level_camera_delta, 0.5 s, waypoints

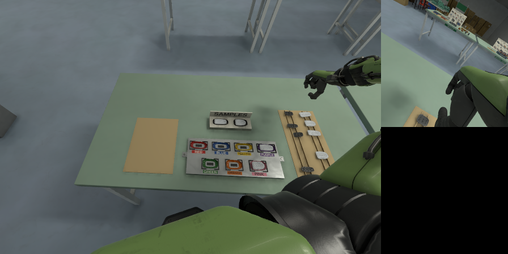R 503 521 513, -8 100 0, 4 0 100, 18, tips 17 24 107, 17 71 108, 6 43 74, -10 40 66. Base. Camera 683, 0 84 54, 100 0 0

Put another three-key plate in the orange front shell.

R501623502500499501500t500500501i500500500m500500500r500500500
